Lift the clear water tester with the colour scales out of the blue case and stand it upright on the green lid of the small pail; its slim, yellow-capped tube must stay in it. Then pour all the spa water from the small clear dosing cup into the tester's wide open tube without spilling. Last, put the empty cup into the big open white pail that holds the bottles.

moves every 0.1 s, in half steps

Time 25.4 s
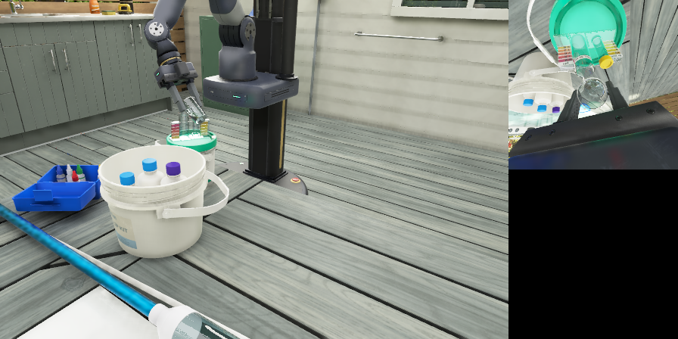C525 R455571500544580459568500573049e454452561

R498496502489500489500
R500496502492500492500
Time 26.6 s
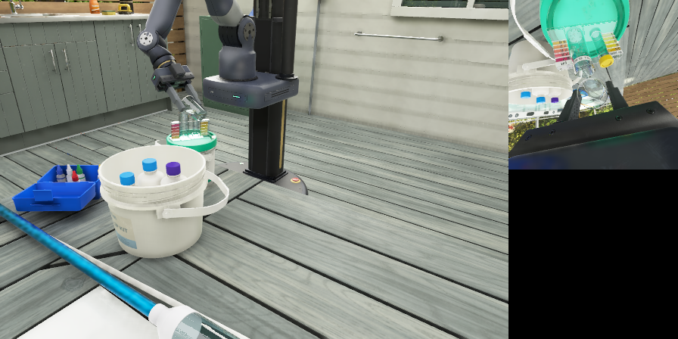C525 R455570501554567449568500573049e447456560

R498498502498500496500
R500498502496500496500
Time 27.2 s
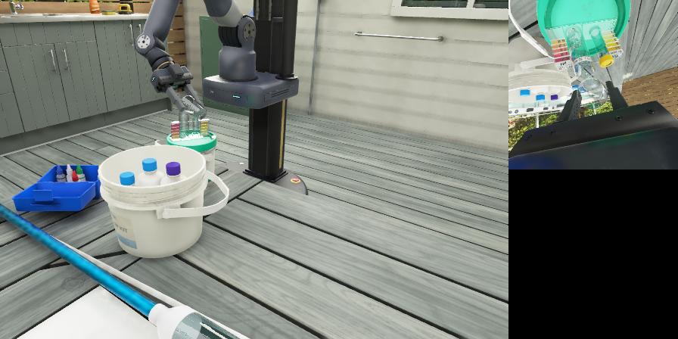C525 R454570501557563447568500573049e445457560

R500498502498500496500
R500498502498500496500
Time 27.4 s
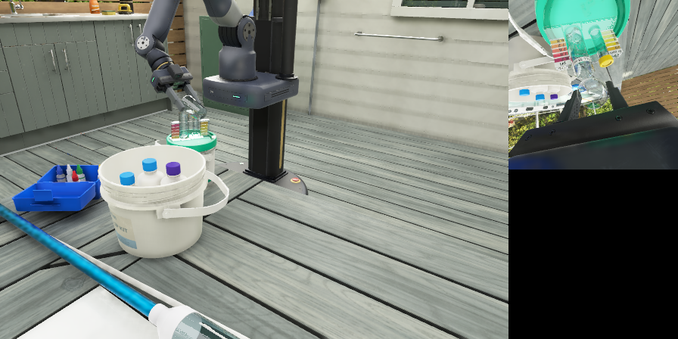C525 R454570501558561446568500573049e444458560

R498498502496500496500
R498496502496500496500
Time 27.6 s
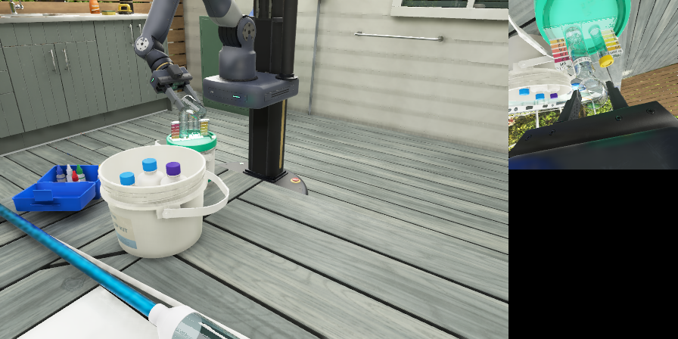C525 R454570501559560445568500573049e444458560

R500496502496500496500
R500498502496500496500
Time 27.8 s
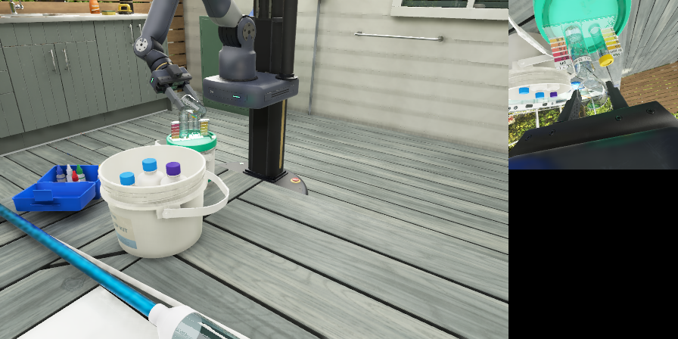C525 R454569501560558445568500573049e443459560

R500498502496500494500
R500498502496500494500
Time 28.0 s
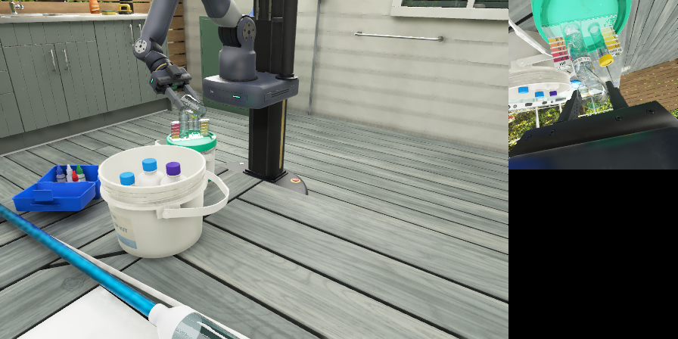C525 R454569501561556444568500573049e442459559

R500498502496500496500
R500498502496500496500
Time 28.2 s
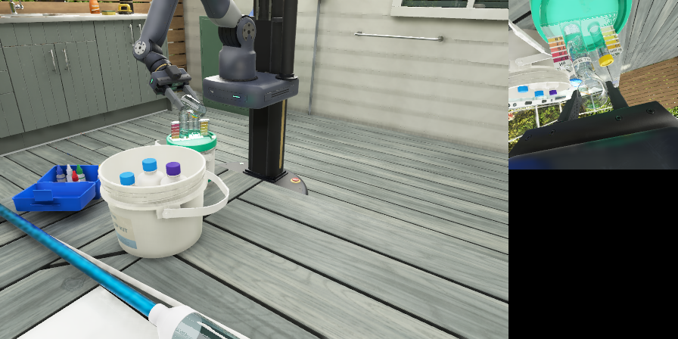C525 R454569501562554443568500573049e441460559

R500498502496500494500
R498498502496500494500
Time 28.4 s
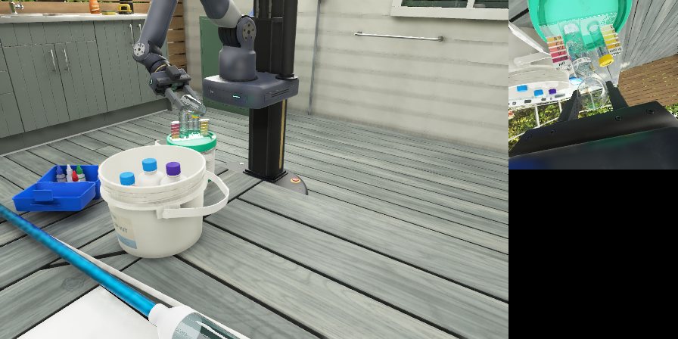C525 R454569501563553442568500573049e440461559

R498498502494500496500
R500498502494500494500
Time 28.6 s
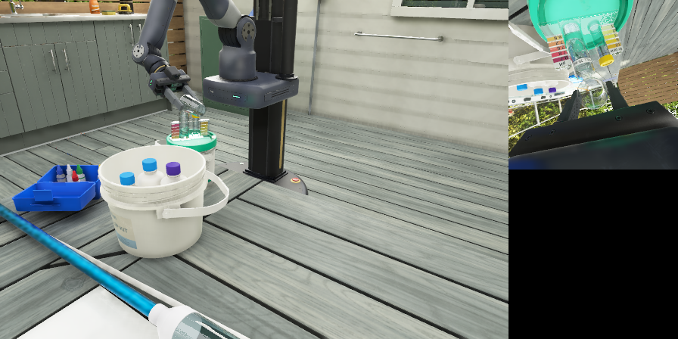C525 R454569501564550441568500573049e439462559

R500498502496500494500
R500496502494500494500
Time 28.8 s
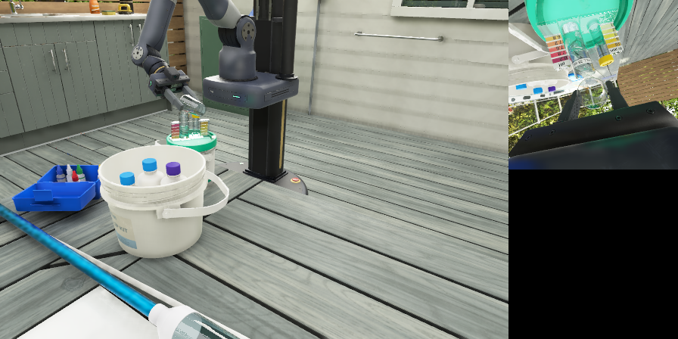C525 R454569501565547440568500573049e438463558

R500496502494500492500
R498496502494502492500
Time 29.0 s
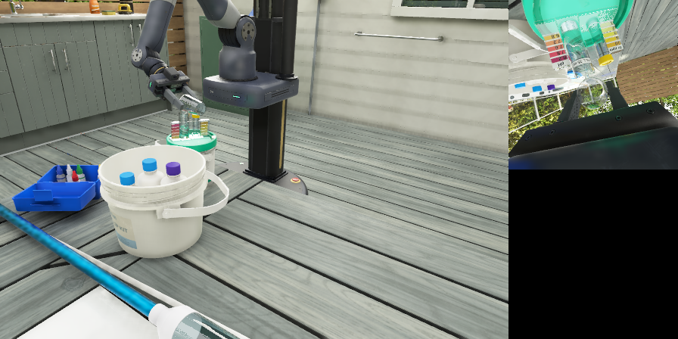C525 R453569501566544439568499573049e437464558

R498496502491500490500
R500496504489500491500
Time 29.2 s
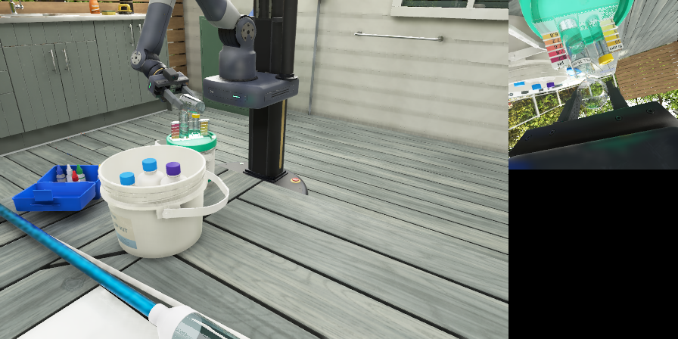C525 R453568502567539437568500573049e435465558

R498496502487500489500
R498494502487500487500
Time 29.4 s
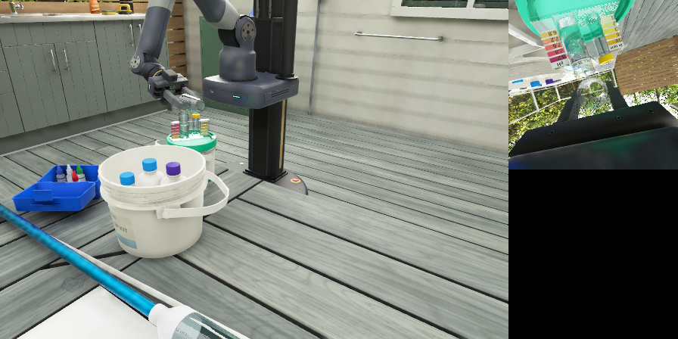C525 R453568502569533436568500573049e433468557

R498496504487500485500
R498496504487500487500
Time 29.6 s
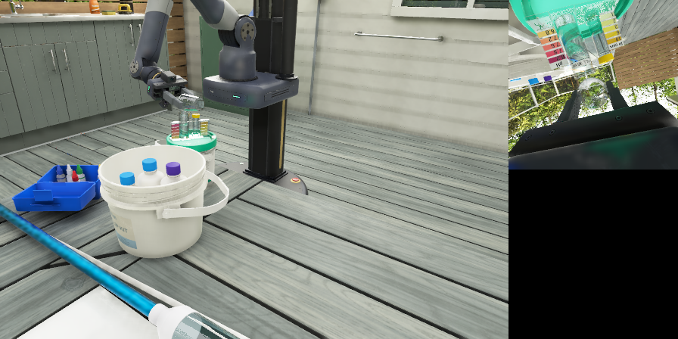C525 R453567502570528435568500573049e430471557

R498496504489500489500
R498496504492500492500
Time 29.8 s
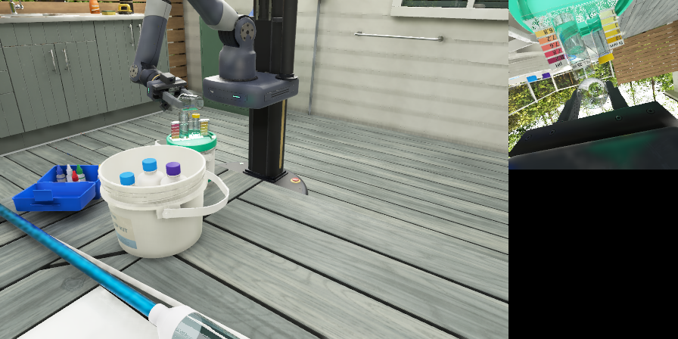C525 R453567502572521433568500573049e428473556

R500498502494500494500
hold
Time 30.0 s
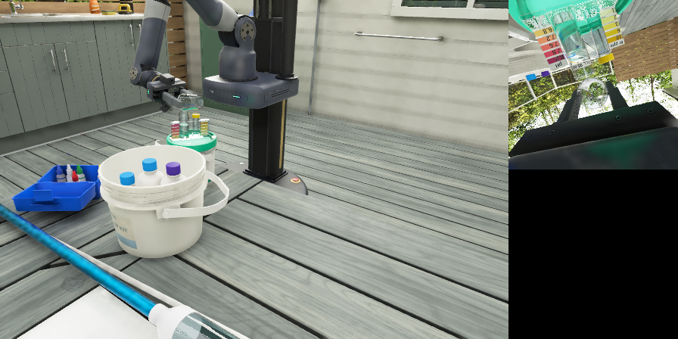C525 R452567502572519433568500573049e427475556

hold
hold
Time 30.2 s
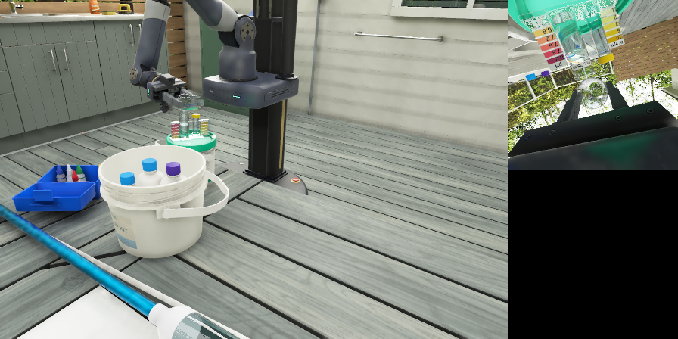C525 R452567502572519433568500573049e427475556

hold
hold
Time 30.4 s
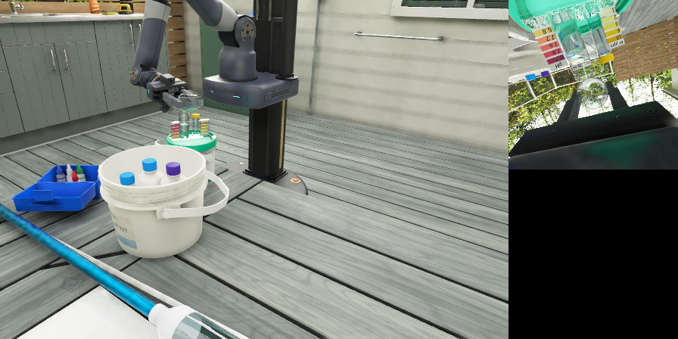C525 R452567502572519433568500573049e427475556

hold
hold
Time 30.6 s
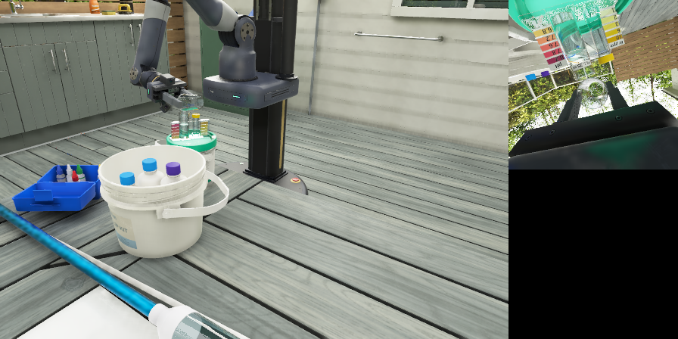C525 R452567502572519433568500573049e427475556

hold
hold
